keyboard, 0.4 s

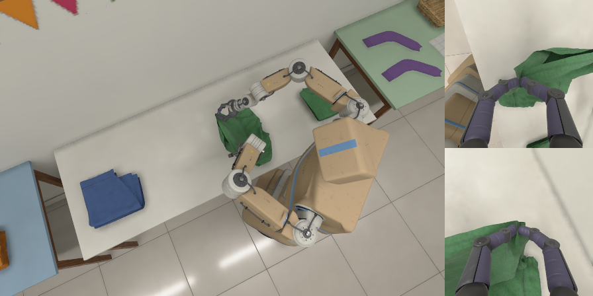R -48 1317 653, -67 74 5, -10 -15 98, 0, tips 0 -10 144, 0 6 144. L 63 1316 423, -17 97 20, -34 -25 91, 0, tips 0 9 144, 0 -6 143. Base. Camera 1512, -2 94 33, 100 2 0

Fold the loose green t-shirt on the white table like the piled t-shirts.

R> a1 B 55 76 0.1
